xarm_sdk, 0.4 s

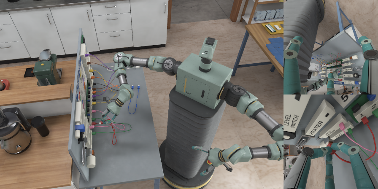R 500 -433 232, 76 -26 -59, -56 20 -80, 5, tips 0 -5 140, 13 3 144, -14 3 144. L 383 230 286, -2 -53 -85, 88 39 -27, 142, tips 0 82 147, 71 -41 147, -71 -41 147. Base. Camera 1040 354 1491, -52 -43 -74, -61 79 -4
right.set_servo_cartesian([499.8, -432.9, 231.8, -126.4, 0.2, -109.3])
right.set_gripper_position(33)
right.move_thumb(0.0, -4.6, 140.3)
right.move_index(13.3, 2.7, 144.3)
right.move_middle(-13.8, 2.5, 144.3)
left.set_servo_cartesian([383.0, 230.2, 285.7, -162.4, 27.2, 122.2])
left.set_gripper_position(850)
left.move_thumb(0.0, 82.0, 146.6)
left.move_index(71.1, -41.0, 146.5)
left.move_middle(-71.1, -41.0, 146.5)
base.move(0.0, 0.0, 0.0)

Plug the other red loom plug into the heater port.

right.set_servo_cartesian([515.6, -469.4, 241.5, -127.7, -0.2, -128.9])
right.set_gripper_position(101)
right.move_thumb(0.0, -1.6, 139.2)
right.move_index(-22.7, -6.3, 116.3)
right.move_middle(23.2, -6.5, 115.3)
left.set_servo_cartesian([382.8, 230.4, 285.7, -162.3, 27.2, 122.2])
